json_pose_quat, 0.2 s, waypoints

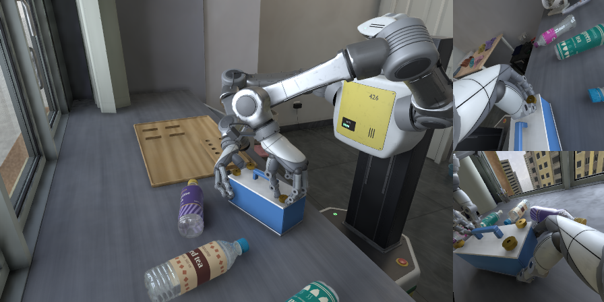R 673 61 40, -17 80 -58, 98 20 0, 85, tips 10 0 134, 26 104 137, 8 98 136, -11 46 60. L 663 229 109, 0 -1 -100, 47 -89 0, 15, tips 16 -34 134, 26 -66 135, 7 -65 135, -11 -44 68. Base. Camera 1076 702 521, -43 -79 -43, -88 48 0
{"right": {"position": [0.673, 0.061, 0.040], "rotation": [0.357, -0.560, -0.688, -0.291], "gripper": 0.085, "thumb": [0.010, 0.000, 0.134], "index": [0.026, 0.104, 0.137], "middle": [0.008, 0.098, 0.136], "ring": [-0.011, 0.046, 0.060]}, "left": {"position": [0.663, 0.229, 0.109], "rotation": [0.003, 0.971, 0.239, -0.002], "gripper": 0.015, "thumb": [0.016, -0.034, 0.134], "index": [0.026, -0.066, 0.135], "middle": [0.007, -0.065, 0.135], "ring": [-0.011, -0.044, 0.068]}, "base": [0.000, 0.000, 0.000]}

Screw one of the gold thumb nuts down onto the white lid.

{"right": {"rotation": [0.357, -0.560, -0.689, -0.292], "gripper": 0.070, "thumb": [0.004, 0.031, 0.133], "index": [0.026, 0.098, 0.138], "middle": [0.007, 0.078, 0.134]}, "left": {"position": [0.663, 0.230, 0.109], "rotation": [0.004, 0.999, 0.041, 0.000], "gripper": 0.001, "thumb": [0.018, -0.055, 0.127], "index": [0.024, -0.056, 0.132], "middle": [0.007, -0.056, 0.131], "ring": [-0.011, -0.044, 0.066]}}
